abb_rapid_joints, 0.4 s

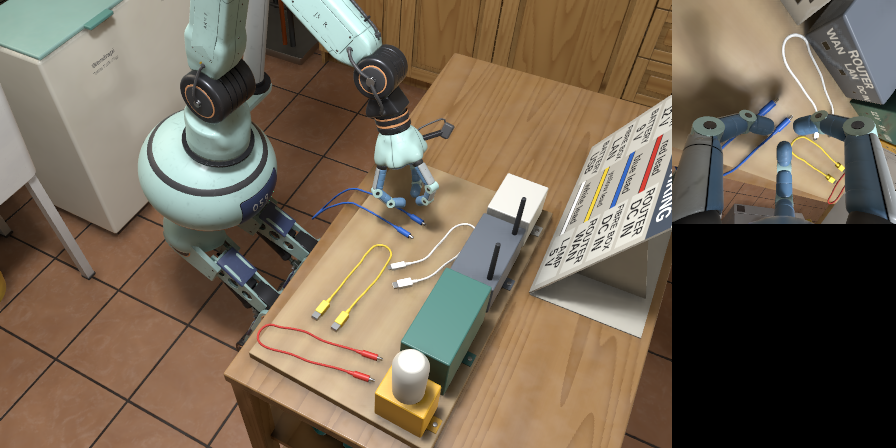R joints 4 -3 117 -16 31 85, 455 -65 939, 38 -17 -91, 18 -95 26, 25, tips 0 -21 133, 18 10 133, -18 11 133. Torso joints 132. Base. Camera 767 -814 1825, -35 55 -76, 86 51 -3
MoveAbsJ [3.5,-2.9,117.4,-15.5,31.4,84.9], vmax, fine, tool0;
g_MoveTo 24.9;
Set_thumb [0.0,-20.7,132.6];
Set_index [17.5,9.8,132.8];
Set_middle [-17.7,10.5,132.8];
Set_torso [131.8];
Set_base [0.0,0.0,0.0];

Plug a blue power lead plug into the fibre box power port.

MoveAbsJ [2.5,-0.6,120.0,-18.5,26.6,96.5], vmax, fine, tool0;
g_MoveTo 25.1;
Set_thumb [0.0,-20.2,132.7];
Set_index [17.8,9.9,133.0];
Set_middle [-17.9,10.7,133.0];
